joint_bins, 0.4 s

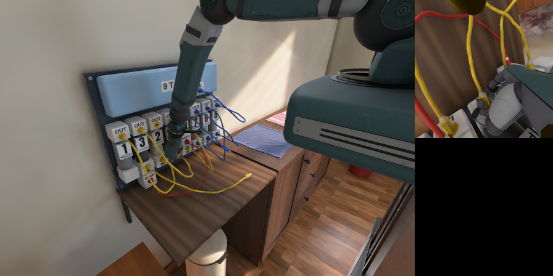R joints -10 75 83 1 -101, 640 62 100, 50 -52 -70, -5 78 -62, 1, tips 21 37 106, 18 60 110, 7 45 63. Torso joints 920. Camera 13 476 550, 64 -62 -45, -70 -71 -2

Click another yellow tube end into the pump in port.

127 127 137 120 129 0 127 106 144 122 151 147 128 128 128 128
